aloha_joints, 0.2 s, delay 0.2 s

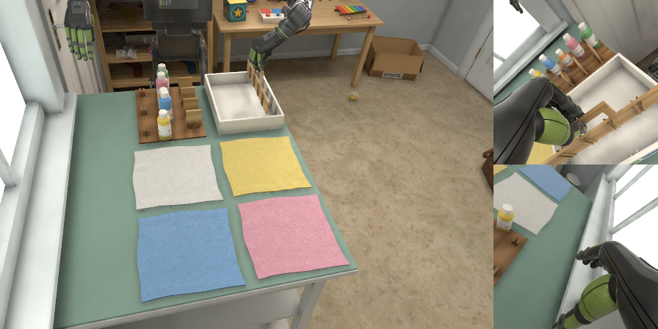R joints -16 147 9 108 119 -31 35, 500 -297 1062, 0 0 -100, 100 0 0, 96, tips 15 -12 123, 21 106 124, 4 106 125, -13 107 122, -28 104 102. L joints 90 55 -80 77 124 -84 -67, 499 263 977, -1 -4 -100, 1 100 -4, 0, tips 16 -39 125, 21 -54 127, 4 -54 125, -13 -53 120, -26 -47 109. Torso joints 362. Base. Camera 1691 -54 1682, -69 18 -70, 18 98 7
[1.568, 0.953, -1.404, 1.343, 2.172, -1.470, -1.169, 0.00, 0.016, -0.039, 0.125, 0.021, -0.054, 0.127, 0.004, -0.054, 0.125, -0.013, -0.053, 0.120, -0.026, -0.047, 0.109, -0.284, 2.560, 0.161, 1.887, 2.070, -0.541, 0.615, 1.00, 0.015, -0.012, 0.123, 0.021, 0.106, 0.124, 0.004, 0.106, 0.125, -0.013, 0.107, 0.122, -0.028, 0.104, 0.102, 0.362, 0.000, 0.000, 0.000]

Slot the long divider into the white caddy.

[1.545, 0.965, -1.401, 1.358, 2.165, -1.444, -1.185, 0.00, 0.018, -0.071, 0.109, 0.019, -0.029, 0.115, 0.004, -0.048, 0.123, -0.012, -0.049, 0.119, -0.026, -0.047, 0.109, -0.284, 2.560, 0.161, 1.887, 2.070, -0.541, 0.615, 1.00, 0.015, -0.012, 0.123, 0.021, 0.106, 0.124, 0.004, 0.106, 0.125, -0.013, 0.107, 0.122, -0.028, 0.104, 0.102, 0.362, 0.000, 0.000, 0.000]
